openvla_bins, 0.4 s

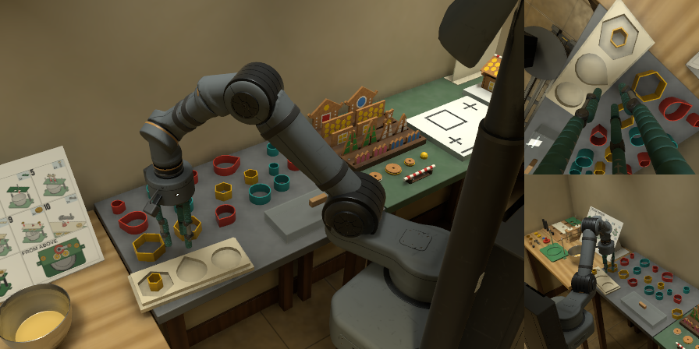R -195 149 1245, 2 80 60, -92 25 -30, 40. Base. Camera 944, -2 -79 -61

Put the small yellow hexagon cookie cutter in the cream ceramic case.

166 83 185 128 139 135 86 128 128 128
